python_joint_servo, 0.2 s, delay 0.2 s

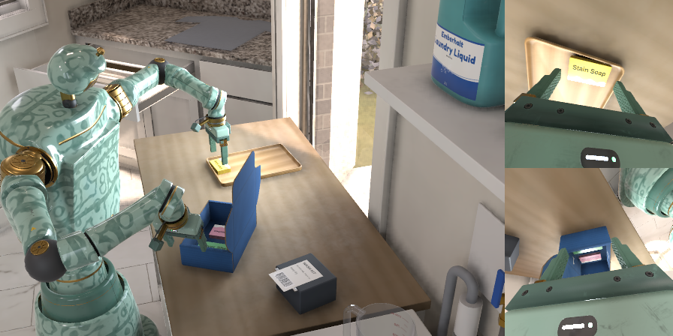R joints 85 52 -67 106 130 -101 -6, 494 -186 131, 0 41 -91, -100 0 0, 80. L joints 126 91 -123 124 116 -100 105, 371 419 59, 1 -1 -100, -65 76 -1, 98. Torso joints 259. Base. Camera 1029 -1331 1057, -26 83 -49, 96 27 -3
right.servo_j([1.488, 0.911, -1.163, 1.855, 2.266, -1.768, -0.113])
right.gripper.move(0.080)
left.servo_j([2.206, 1.586, -2.149, 2.163, 2.023, -1.740, 1.828])
left.gripper.move(0.098)
torso.move(0.259)
base.move(0.000, 0.000, 0.000)

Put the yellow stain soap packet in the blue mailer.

left.servo_j([2.117, 1.550, -2.199, 2.135, 1.892, -1.577, 1.775])
